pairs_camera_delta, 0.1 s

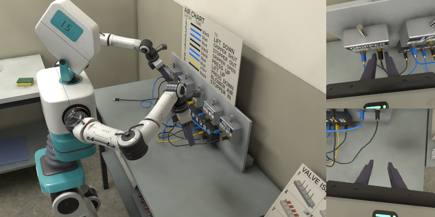R 112 130 1568, 26 78 57, 26 51 -82, 46. L 27 -171 2144, 46 63 63, 39 49 -78, 25. Base. Camera 2010, 1 -85 -52

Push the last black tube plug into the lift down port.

R: position x=+0 y=+0 z=+0 rotation rx=+0.1 ry=+0.0 rz=+0.0 | L: position x=+0 y=-2 z=-1 | base forward=+0 left=+0 turn_left=+0.0
